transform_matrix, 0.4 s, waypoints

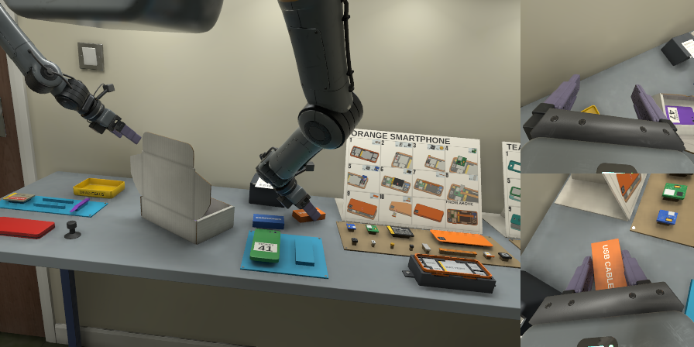R 563 -173 21, 55 -44 -71, -62 -78 0, 52. L 403 416 190, 74 -20 -64, -26 -97 0, 94. Base. Camera -421 -462 458, 86 41 -31, 45 -89 7
right matrix: 0.554 -0.623 0.552 0.563 -0.440 -0.782 -0.441 -0.173 0.707 0.001 -0.708 0.021; gripper: 0.052
left matrix: 0.622 -0.260 0.739 0.403 -0.165 -0.966 -0.201 0.416 0.766 0.003 -0.643 0.190; gripper: 0.094
base: 0.000 0.000 0.000

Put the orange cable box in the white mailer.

right matrix: 0.554 -0.623 0.552 0.563 -0.440 -0.782 -0.441 -0.173 0.707 0.001 -0.707 0.023; gripper: 0.047
